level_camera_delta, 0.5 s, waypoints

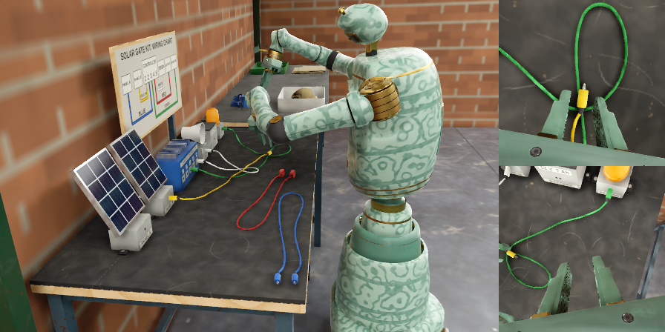R 48 383 1956, -38 92 -12, -31 0 95, 28. L 51 568 1714, 17 94 30, 86 0 -51, 28. Base. Camera 1465, -1 36 93, 100 4 0

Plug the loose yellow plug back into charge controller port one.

R500500500 L500526497500493500493 B500500500
